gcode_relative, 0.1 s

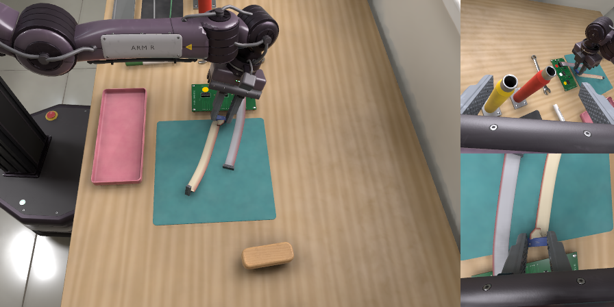R 621 -167 31, -28 -33 -90, -95 -5 31, 24. L 517 227 265, 63 -54 -56, -37 -84 39, 110. Camera 633 -629 693, 1 48 -87, 100 4 3

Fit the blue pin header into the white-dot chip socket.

T1 G91 G1 X0.9 Y6.7 Z3.1 A0.9 B-3.5 C0.6 S0.0
